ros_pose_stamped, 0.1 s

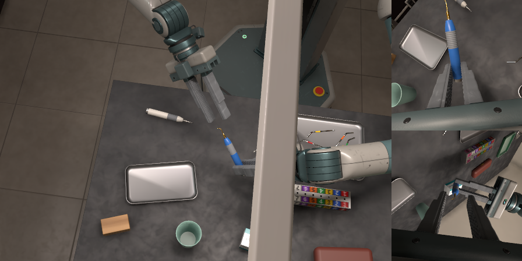R 608 143 195, 20 79 -57, -32 61 73, 40. L 644 263 116, 17 -60 -78, -97 6 -26, 17. Camera 1095 429 1326, -34 -24 -91, -66 75 5
right_pose: {position: {x: 0.6076, y: 0.1435, z: 0.1953}, orientation: {x: -0.100, y: 0.881, z: 0.432, w: 0.163}}
right_gripper: {position: 0.0402}
left_pose: {position: {x: 0.6436, y: 0.2630, z: 0.1156}, orientation: {x: 0.617, y: -0.714, z: 0.299, w: 0.139}}
left_gripper: {position: 0.0167}

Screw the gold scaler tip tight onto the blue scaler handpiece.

right_pose: {position: {x: 0.5711, y: 0.1076, z: 0.2103}, orientation: {x: -0.100, y: 0.881, z: 0.432, w: 0.162}}
left_pose: {position: {x: 0.6585, y: 0.2474, z: 0.1130}, orientation: {x: 0.659, y: -0.694, z: 0.266, w: 0.119}}
left_gripper: {position: 0.0004}
